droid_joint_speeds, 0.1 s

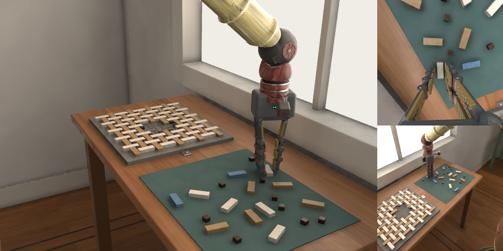R joints 24 58 18 52 0 51 -71, 739 -308 28, 0 0 -100, -73 68 0, 25. Torso joints 249. Camera -22 -734 469, 69 62 -38, 67 -74 0

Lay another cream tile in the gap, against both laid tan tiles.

[0.00, -0.01, 0.01, 0.01, 0.00, -0.01, 0.00, 0.81, 0.000]
